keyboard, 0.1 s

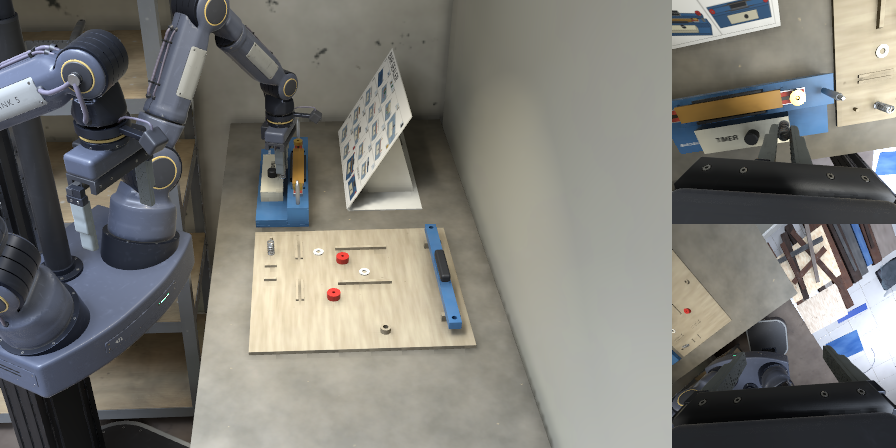R -292 618 919, 0 100 0, -45 0 -89, 110. L -130 1017 1742, 0 100 -1, -22 -1 -98, 16. Base. Camera 1138, 0 56 83, 100 0 0

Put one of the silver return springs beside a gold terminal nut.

L> d3 r7 w27 q1 x7
